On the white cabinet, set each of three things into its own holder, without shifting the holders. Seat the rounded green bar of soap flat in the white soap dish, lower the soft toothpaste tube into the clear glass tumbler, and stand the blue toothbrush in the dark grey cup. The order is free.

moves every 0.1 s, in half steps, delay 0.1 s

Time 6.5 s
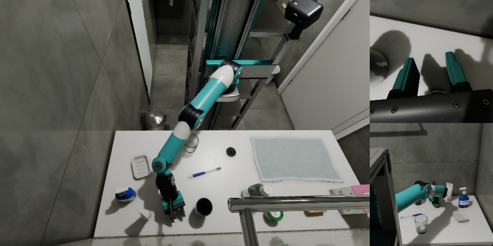C559 R504720257530568433409500459043e515649350

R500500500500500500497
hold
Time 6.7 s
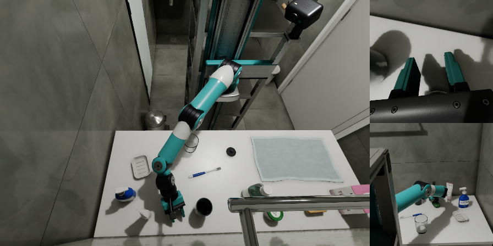C559 R504720257530568433409500459040e515649350

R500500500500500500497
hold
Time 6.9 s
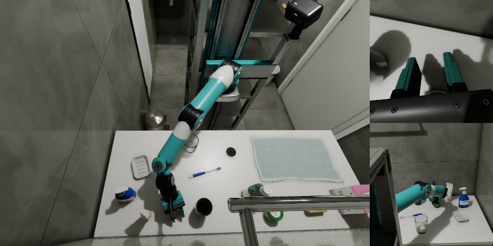C559 R504720257530568433409500459037e515649350

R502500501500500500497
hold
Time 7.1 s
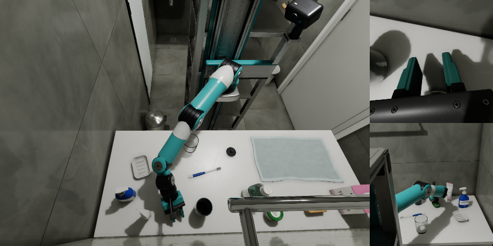C559 R504720257530568433409500459034e515649350

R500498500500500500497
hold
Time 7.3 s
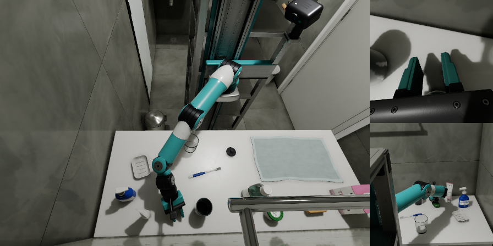C559 R504720257530568433409500459031e516649350

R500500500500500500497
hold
